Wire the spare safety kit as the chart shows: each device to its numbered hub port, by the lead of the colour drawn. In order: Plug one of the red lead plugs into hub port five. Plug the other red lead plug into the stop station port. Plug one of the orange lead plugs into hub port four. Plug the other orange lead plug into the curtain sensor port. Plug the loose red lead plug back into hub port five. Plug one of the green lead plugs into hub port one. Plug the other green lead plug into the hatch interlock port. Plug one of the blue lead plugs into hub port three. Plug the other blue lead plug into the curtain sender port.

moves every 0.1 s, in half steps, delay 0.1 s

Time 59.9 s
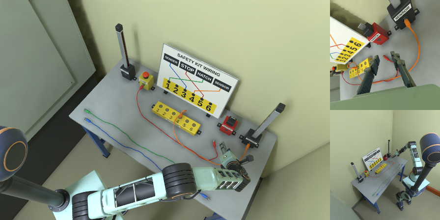C562 R573790344507570571573545448042e505681283

R490514507500470476500
R492514508500472476500
R490514507502472477500
R490514507502470477500
R490516507502472475500
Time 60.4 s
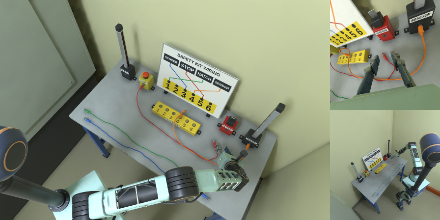C562 R571794346502569573592526472042e507684282

R490516507502472475500
R490516507502472477500
R492514508501474478500
R493512506502478481500
R494510504500484485500
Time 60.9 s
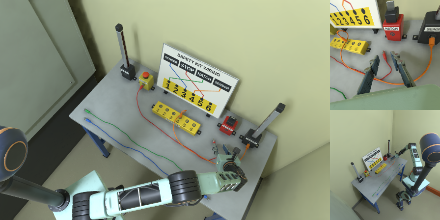C562 R568798348499567574600504498042e509688280

R497506503500488489500
R497504503
R500502500501498498500
hold
hold
